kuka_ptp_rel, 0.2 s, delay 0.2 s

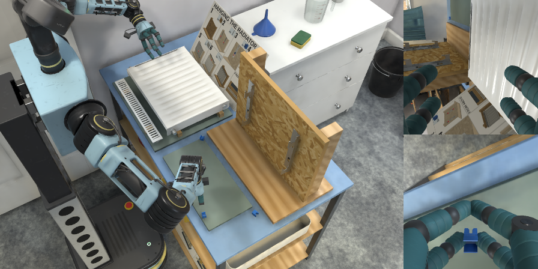R joints 49 75 -95 117 54 -57 -13, 317 -310 63, 3 -1 -100, 38 93 0, 0, tips 19 -5 130, 19 5 131, -19 12 130, -19 -12 130. L joints 56 65 -80 65 -26 75 68, 482 304 222, 8 -90 -44, -4 44 -90, 64, tips 19 40 131, 19 -40 131, -19 -40 131, -19 40 131. Torso joints 839. Base. Camera 3 -956 1415, 28 52 -80, 87 -50 -2

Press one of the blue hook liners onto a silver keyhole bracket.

R: PTP_REL {A1 2.47, A2 -6.47, A3 2.05, A4 -4.99, A5 -0.47, A6 -1.85, A7 -3.63}
R: SET_thumb({thumb_x 0.0, thumb_y -1.3, thumb_z 0.2})
R: SET_index({index_x 0.0, index_y 2.0, index_z 1.0})
R: SET_middle({middle_x 0.0, middle_y 1.1, middle_z 0.1})
R: SET_ring({ring_x 0.0, ring_y -1.1, ring_z 1.1})
L: PTP_REL {A1 -0.06, A2 0.27, A3 0.01, A4 0.39, A5 0.04, A6 -0.14, A7 -0.02}
L: GRIP(63.8)
